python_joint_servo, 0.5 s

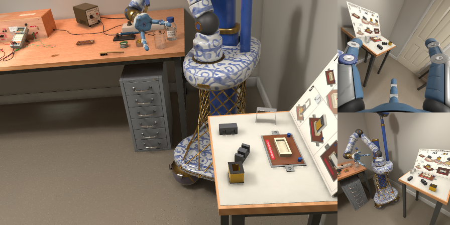R joints 119 29 44 124 44 96 -47, 269 -173 274, 62 78 -7, 78 -62 -9, 142, tips 0 -82 147, 71 41 147, -71 41 147. Torso joints 504. Base. Camera 1402 531 740, -71 -42 -56, -45 89 -10
arm.servo_j([2.084, 0.511, 0.774, 2.156, 0.763, 1.672, -0.813])
arm.gripper.move(0.142)
arm.move_thumb(0.000, -0.082, 0.147)
arm.move_index(0.071, 0.041, 0.147)
arm.move_middle(-0.071, 0.041, 0.147)
torso.move(0.504)
base.move(0.000, 0.000, 0.000)

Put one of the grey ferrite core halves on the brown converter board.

arm.servo_j([2.082, 0.512, 0.774, 2.157, 0.764, 1.669, -0.813])
base.move(0.021, 0.014, 0.000)
